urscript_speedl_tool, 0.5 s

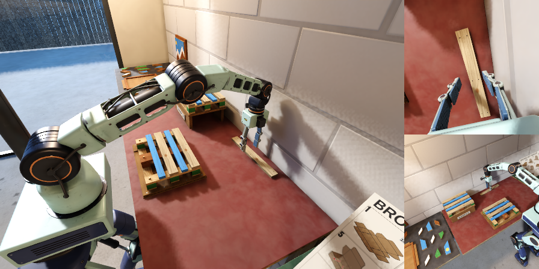R 217 575 708, -1 100 0, 90 1 44, 62. Base. Camera 630, -1 59 81, 100 1 0

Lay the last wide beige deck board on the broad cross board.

speedl(in_tool([-0.003, 0.001, 0.052, 0.00, 0.00, 0.00]), a=5)
rq_move(140)
set_base([0.000, 0.000, 0.000])
